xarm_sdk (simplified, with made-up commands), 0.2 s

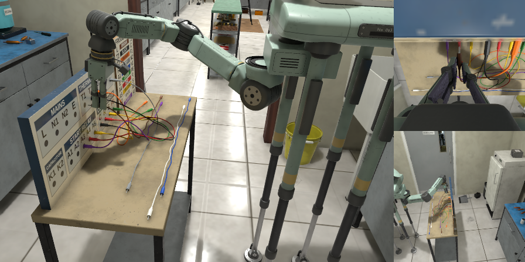R 744 132 986, 13 0 -99, -1 -100 0, 10. Base. Camera 364 1019 1410, 6 -87 -49, -99 -10 4
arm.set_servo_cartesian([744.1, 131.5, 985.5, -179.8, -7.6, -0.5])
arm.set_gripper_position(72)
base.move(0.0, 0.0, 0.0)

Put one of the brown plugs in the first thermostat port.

arm.set_servo_cartesian([752.1, 131.5, 985.7, -179.8, -7.9, -0.3])
arm.set_gripper_position(2)
base.move(0.2, 0.0, 0.0)
